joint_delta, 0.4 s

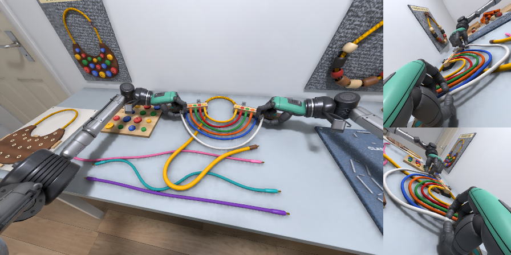R joints 76 46 -59 68 137 -61 -76, 642 -152 28, 9 56 -82, 26 78 56, 0, tips 17 38 105, 19 56 108, 6 45 63, -10 43 56, -22 41 51. L joints 68 35 -37 61 119 -74 -72, 647 146 27, 4 -58 -82, -23 79 -57, 0, tips 18 -36 109, 19 -54 108, 7 -45 63, -10 -43 56, -22 -42 51. Torso joints 125. Base. Head 10 27. Camera 217 16 380, 71 16 -69, 17 -98 -5

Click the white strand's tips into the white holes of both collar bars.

Rt505523484i505477482m500499501r500500500l500500500 Lt503471476i505524482m500500500r500501500l500500500 E500500
